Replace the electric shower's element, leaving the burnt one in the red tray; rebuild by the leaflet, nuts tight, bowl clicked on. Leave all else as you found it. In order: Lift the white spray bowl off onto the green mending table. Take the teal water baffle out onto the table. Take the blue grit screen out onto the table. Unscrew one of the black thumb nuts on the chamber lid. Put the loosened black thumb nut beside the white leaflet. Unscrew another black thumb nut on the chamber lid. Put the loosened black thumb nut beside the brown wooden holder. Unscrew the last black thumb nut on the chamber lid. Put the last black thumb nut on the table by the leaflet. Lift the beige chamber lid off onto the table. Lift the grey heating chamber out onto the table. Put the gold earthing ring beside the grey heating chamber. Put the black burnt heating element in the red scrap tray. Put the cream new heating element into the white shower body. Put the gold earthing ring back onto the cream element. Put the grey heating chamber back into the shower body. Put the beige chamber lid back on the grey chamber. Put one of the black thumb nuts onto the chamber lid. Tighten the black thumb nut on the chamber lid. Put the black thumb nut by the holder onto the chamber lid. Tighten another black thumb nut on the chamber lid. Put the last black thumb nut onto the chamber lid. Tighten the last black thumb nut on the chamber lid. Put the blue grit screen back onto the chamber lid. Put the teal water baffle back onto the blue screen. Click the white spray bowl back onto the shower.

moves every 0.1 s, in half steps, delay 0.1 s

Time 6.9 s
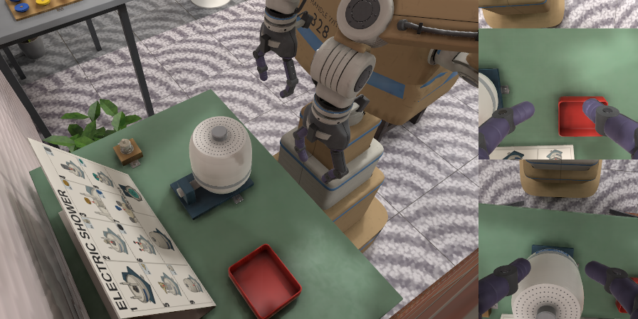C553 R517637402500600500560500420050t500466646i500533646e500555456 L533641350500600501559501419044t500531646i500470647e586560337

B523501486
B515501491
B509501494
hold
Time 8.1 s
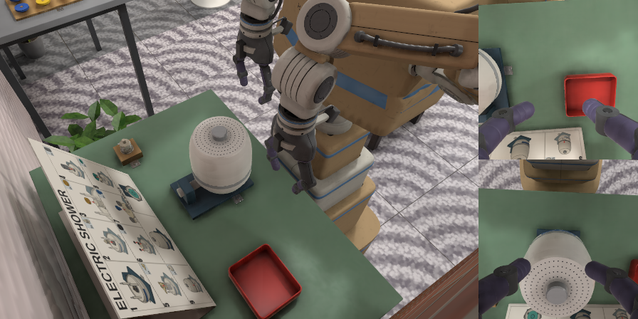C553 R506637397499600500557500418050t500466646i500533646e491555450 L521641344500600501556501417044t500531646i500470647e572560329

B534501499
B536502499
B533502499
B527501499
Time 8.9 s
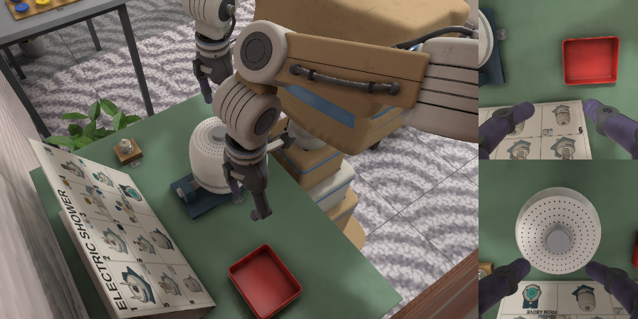C553 R490637385500600500557500417050t500466646i500533646e476555439 L504641332500600501556501417044t500531646i500470647e557560317

hold
hold
hold
hold
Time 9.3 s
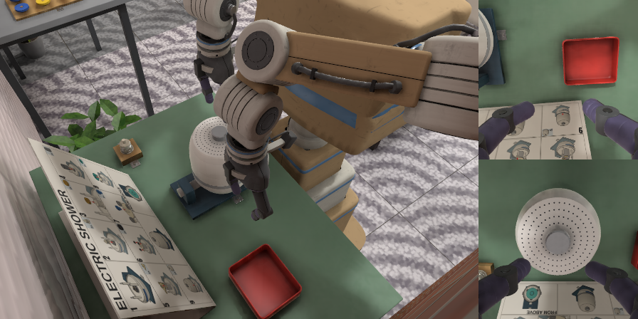C553 R490637385500600500557500418050t500466646i500533646e476555439 L504641332500600501556501417044t500531646i500470647e557560317

hold
R501510504
R500526502
R498540502
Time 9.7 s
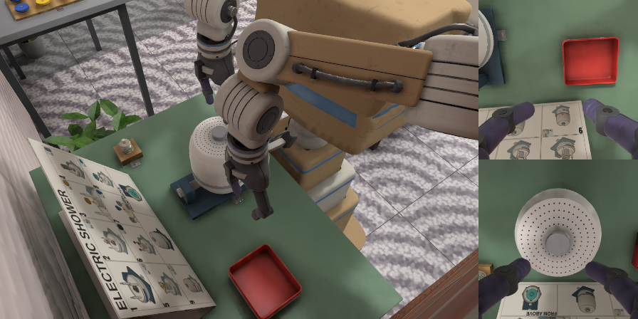C553 R490639385499600500557500418050t500466646i500533646e475555439 L505641332500600501556501417044t500531646i500470647e557560317

R498546504
R500550504
R501550504
R502542502
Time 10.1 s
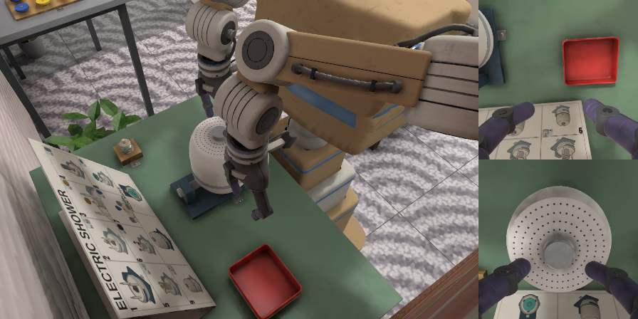C553 R490650385500600500557501418050t500466646i500533646e472561436 L505641332500600501556501417044t500531646i500470647e557560317

R502530502
R501516504
hold
hold
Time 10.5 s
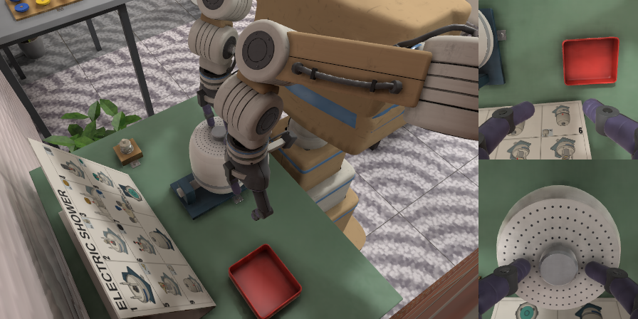C553 R490656385499600500557501418050t500466646i500533646e470565433 L505641332500600501556501417044t500531646i500470647e557560317

hold
Rt500511500i500489500
hold
Rt500508500i500492500
Rt500510497i500485495
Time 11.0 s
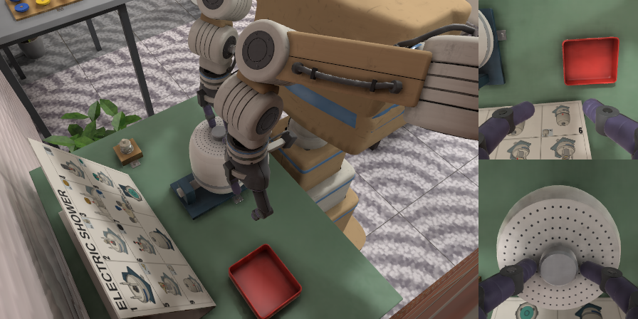C553 R490655385500600500557500418033t500475646i500525647e470565433 L505641332500600501556501417044t500531646i500470647e557560317

Rt500525490i500464483
Rt500537479i500449465
Rt500537479i500449465
Rt500537479
R502496502t500536480i500450467
Rt500535481
Ri500450468
R502486502
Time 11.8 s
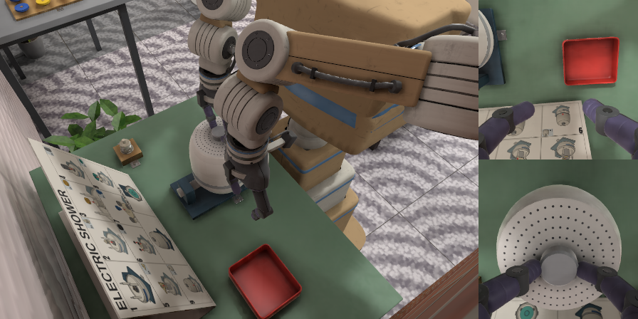C553 R490656385500600500557500418028t500478645i500523646e470565433 L505641332500600501556501417044t500531646i500470647e557560317

R502468502i500451469
R501450504t500534482
R500440504e518468520
R500432504e522464521
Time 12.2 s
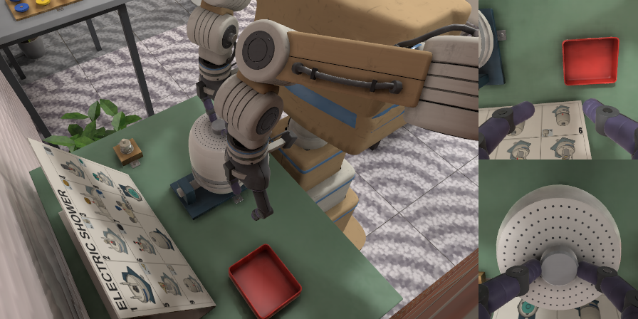C553 R490649385500600500557500417028t500478645i500523646e471562435 L505641332500600501556501417044t500531646i500470647e557560317

R500430504e522466519
R502432502e524470517
R502434502e528474516
R499434506e528474518
